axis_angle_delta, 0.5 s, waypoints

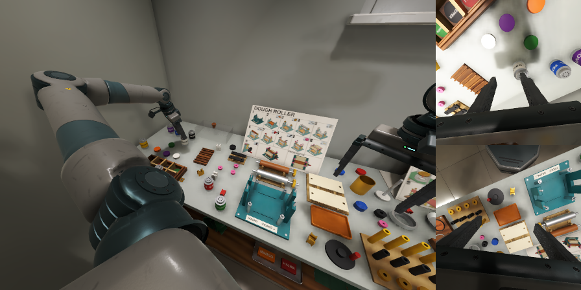R 575 33 266, 0 0 -100, 0 100 0, 128. L 346 790 112, 26 0 -97, -3 100 0, 58. Base. Head 55 38. Camera 104 74 607, 45 64 -62, 82 -58 0

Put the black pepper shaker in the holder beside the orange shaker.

right position: 0.0 0.0 0.0; rotation: 0.94 -0.33 -0.05 0.1
left position: 7.7 5.6 -0.5; rotation: 0.01 -0.01 1.00 23.9
base: 0.0 0.0 0.0
